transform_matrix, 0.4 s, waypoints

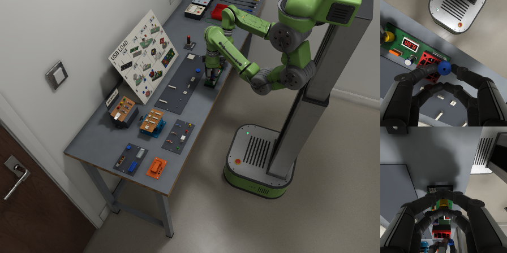R 387 -74 904, 1 35 -93, -100 0 -1, 0, tips 18 -7 146, 18 6 146, -18 5 145, -18 -8 145. L 392 81 931, 0 0 -100, -47 88 0, 19, tips 18 18 147, 18 -17 146, -18 -6 142, -18 7 142. Base. Camera 87 1127 1997, 22 -54 -81, -93 -37 -1
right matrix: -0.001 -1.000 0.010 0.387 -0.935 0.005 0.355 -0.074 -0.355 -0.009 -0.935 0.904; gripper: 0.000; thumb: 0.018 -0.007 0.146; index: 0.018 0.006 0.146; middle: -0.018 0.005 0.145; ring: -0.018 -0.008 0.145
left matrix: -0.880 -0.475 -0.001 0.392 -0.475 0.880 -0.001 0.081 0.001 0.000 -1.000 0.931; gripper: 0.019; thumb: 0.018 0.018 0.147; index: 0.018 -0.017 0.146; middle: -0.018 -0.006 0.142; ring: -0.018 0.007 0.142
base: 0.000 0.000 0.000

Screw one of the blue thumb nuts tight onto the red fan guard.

right matrix: -0.005 -1.000 0.001 0.386 -0.939 0.005 0.343 -0.074 -0.343 0.000 -0.939 0.896; thumb: 0.018 -0.004 0.145; index: 0.018 0.003 0.145; middle: -0.018 0.002 0.144; ring: -0.018 -0.004 0.144
left matrix: -0.981 0.194 -0.001 0.394 0.194 0.981 0.001 0.068 0.001 0.001 -1.000 0.932; gripper: 0.004; thumb: 0.018 0.006 0.142; index: 0.018 -0.002 0.140; middle: -0.018 -0.003 0.141; ring: -0.018 0.004 0.141
